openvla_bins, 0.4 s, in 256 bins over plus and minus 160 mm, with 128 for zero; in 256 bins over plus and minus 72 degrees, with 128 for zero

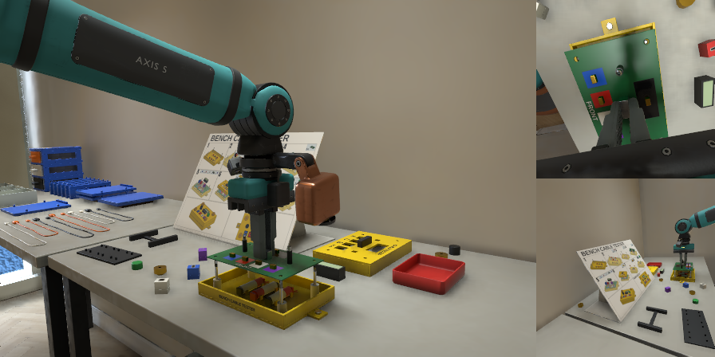R -7 116 649, 3 99 13, 67 -11 74, 11. Camera 281, -3 -99 -13

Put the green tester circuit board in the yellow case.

128 133 129 128 128 128 0
